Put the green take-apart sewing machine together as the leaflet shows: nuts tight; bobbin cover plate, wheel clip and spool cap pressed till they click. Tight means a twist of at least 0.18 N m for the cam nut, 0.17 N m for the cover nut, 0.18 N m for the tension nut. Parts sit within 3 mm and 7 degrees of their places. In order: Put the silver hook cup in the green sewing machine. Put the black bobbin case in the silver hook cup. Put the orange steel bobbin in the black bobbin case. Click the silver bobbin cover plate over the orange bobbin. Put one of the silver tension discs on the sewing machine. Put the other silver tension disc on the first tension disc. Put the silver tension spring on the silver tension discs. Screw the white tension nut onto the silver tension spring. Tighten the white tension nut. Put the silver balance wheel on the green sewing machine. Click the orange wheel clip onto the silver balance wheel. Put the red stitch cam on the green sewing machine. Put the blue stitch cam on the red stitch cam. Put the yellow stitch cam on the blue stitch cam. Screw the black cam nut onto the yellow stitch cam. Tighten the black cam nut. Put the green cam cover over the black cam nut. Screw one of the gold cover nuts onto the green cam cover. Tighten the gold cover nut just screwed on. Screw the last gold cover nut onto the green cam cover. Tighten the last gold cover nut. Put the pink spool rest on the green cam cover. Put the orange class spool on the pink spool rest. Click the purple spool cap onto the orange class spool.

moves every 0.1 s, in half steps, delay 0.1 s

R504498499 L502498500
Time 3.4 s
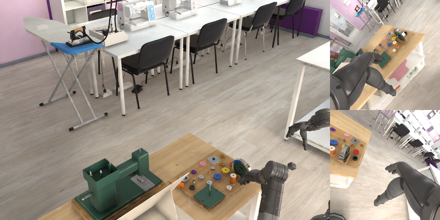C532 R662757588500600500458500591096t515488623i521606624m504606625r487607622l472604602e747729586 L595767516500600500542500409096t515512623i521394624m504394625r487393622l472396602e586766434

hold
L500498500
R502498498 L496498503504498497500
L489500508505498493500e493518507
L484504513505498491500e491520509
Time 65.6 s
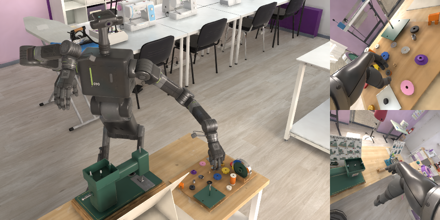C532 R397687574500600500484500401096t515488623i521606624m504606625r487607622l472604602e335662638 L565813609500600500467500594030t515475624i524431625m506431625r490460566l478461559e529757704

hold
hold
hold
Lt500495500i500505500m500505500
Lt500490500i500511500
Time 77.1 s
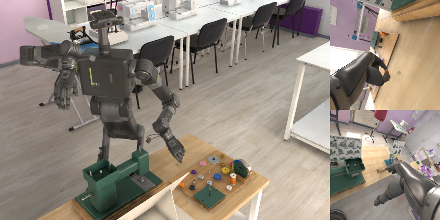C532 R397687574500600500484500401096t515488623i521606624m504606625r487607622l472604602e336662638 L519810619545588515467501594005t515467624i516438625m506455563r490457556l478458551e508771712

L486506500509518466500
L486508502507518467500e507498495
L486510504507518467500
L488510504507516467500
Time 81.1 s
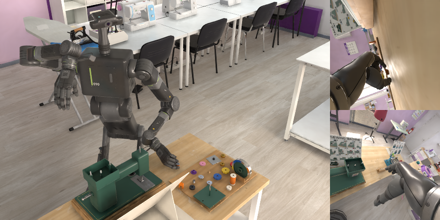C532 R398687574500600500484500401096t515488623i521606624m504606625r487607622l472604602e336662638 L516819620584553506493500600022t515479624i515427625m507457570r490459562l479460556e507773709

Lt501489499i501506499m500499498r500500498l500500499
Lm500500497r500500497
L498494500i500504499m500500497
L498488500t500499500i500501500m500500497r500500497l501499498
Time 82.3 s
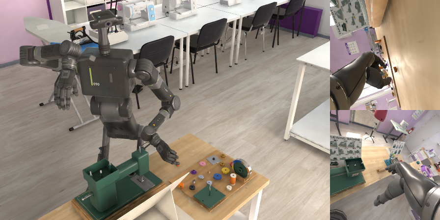C532 R398687574500600500484500401096t515488623i521606624m504606625r487607622l472604602e336662638 L516811620584553506493500600018t514476624i515429625m507457573r490460566l478460559e509772710

L498496500
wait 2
Lt501501501i500499501m499500502
Lt500509502i500490502m499501510
Lt500520502i502478501m498489532
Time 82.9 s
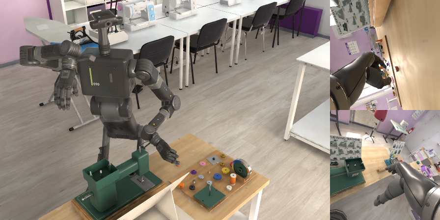C532 R398687574500600500484500401096t515488623i521606624m504606625r487607622l472604602e336662638 L516810620584553506493500600020t515477624i515428626m506457575r490460566l479460559e509772710

Lt500529499i505473499m498460547
Lt501524498i508477498m500438540
Lt501518497i506486498
Li504493499m502474504
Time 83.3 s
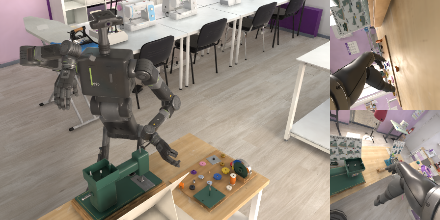C532 R398687574500600500484500401096t515488623i521606624m504606625r487607622l472604602e336662638 L516810620584553506493500600086t515506625i521399625m504412626r490460566l479460559e509772710

Lm501490499
Lm501496499
hold
L498496500500500502500t500495501i500509501m500505499
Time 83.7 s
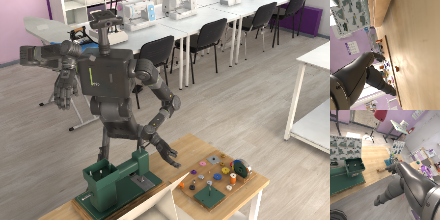C532 R398687574500600500484500401096t515488623i521606624m504606625r487607622l472604602e336662638 L516810620584553506493500600096t515512623i523395624m506394626r490460566l479460559e509772710

L498494500499498506500t500490501i500515501m500512500e508496499
L500492500500496514500t500488501i500515501m500512500
L502490500501496520500t499487500i500512500m500513500
L504490499502494526500t499488500i500512500m500512500
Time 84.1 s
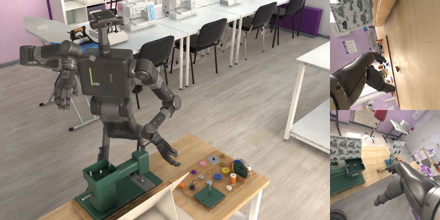C532 R398687574500600500484500401096t515488623i521606624m504606625r487607622l472604602e336662638 L516809620581559508491499600079t516501624i523410625m506405625r490460566l479460559e510771710

L504490499501494530500t500488500i500511500m500512500
L504490499501492534500t500487500i500512500m500512500
L506492499500494536500t500489500i500512500m500512500
L506494501498494539500t500490500i500505500m500512500
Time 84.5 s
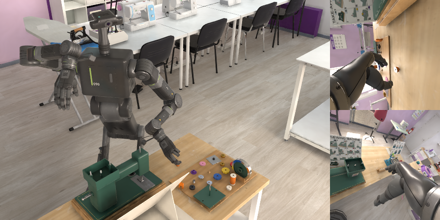C532 R398687574500600500484500401096t515488623i521606624m504606625r487607622l472604602e336662638 L516808620566575512487496599049t515486624i523424626m506420625r490460566l479460559e512770711

L506496501496496539500t500491500i500505500m500505500
L506496501496496537500t500497500m500505500
L506498501494498537500t500497500m500502500
L504500501494500537500i500502500
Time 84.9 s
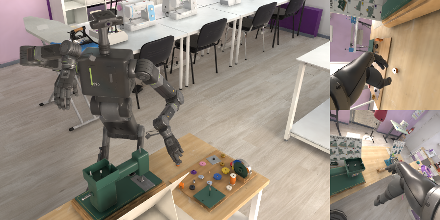C532 R398687574500600500484500401096t515488623i521606624m504606625r487607622l472604602e336662638 L517808620544589511486495599033t515478624i523431626m506429625r490460566l479460559e515766714

L505500503492502538500t501493499i500504499m500504499r500500498l500500499e524468527
L505502503491504536500t500499500i500501500m500501500r499500500l500501500
L505502503491504536500i500499500r500500501
L502502502491504534500m500498500r500500501l500500501
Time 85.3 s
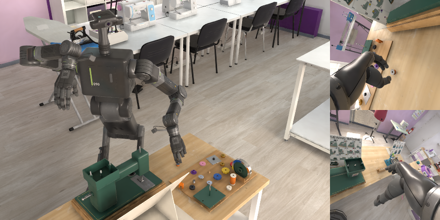C532 R398687574500600500484500401096t515488623i521606624m504606625r487607622l472604602e336662638 L517809621519598505489497599027t515474624i523433625m506432625r490460565l479461559e519761719

L502502502492504528500t500501500m500499500
L500504502493504521500
L498512502496502513500
L498514500
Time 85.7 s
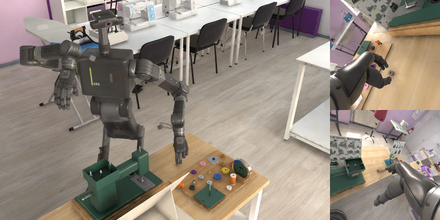C532 R398687574500600500484500401096t515488623i521606624m504606625r487607622l472604602e336662638 L517810621501600500492500600030t515476624i523431625m506431625r490460566l479461560e522756722

hold
L498500498500500500500
L498498500
hold
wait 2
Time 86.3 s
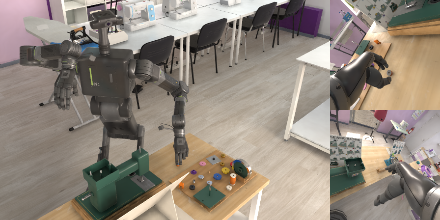C532 R397687574500600500484500401096t515488623i521606624m504606625r487607622l472604602e336662638 L517812621500600500492500600030t515476624i523431625m506431625r490460566l479461560e522756722

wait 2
L498504498
L499510496
L499516496
L500516498
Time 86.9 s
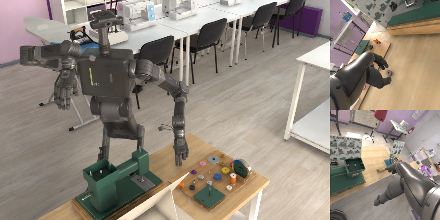C532 R397687574500600500484500401096t515488623i521606624m504606625r487607622l472604602e336662638 L517814620500600500491500600030t515476624i523431625m506431625r490460566l479461560e522756722

L498514500
L498510500
hold
hold
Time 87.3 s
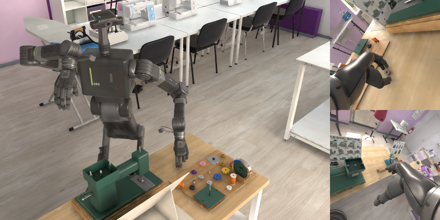C532 R398687574500600500484500401096t515488623i521606624m504606625r487607622l472604602e336662638 L517817620500600500491500600030t515476624i523431625m506431625r490460566l479461560e521757722

hold
Lt500494500i500506500m500505500
Lt500489500i500510500m500510500
Lt500495499i500502499m500502499r500500499l500500499
Lt500499500i500502500m500501500r500500499l501500500
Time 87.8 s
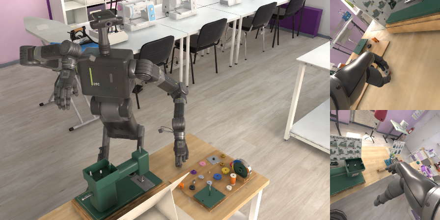C532 R398687574500600500484500401096t515488623i521606624m504606625r487607622l472604602e336662638 L517817620500600500492500600017t515469624i523438626m506437625r490460566l479461560e521757722

Lt500501500i500503500m500504500
L498500500t500496499i500503500m500503500
Lt501490497i499505498m500505498r500500498l500500498
Lt500499500i500501500m500501500r500500501l499500500
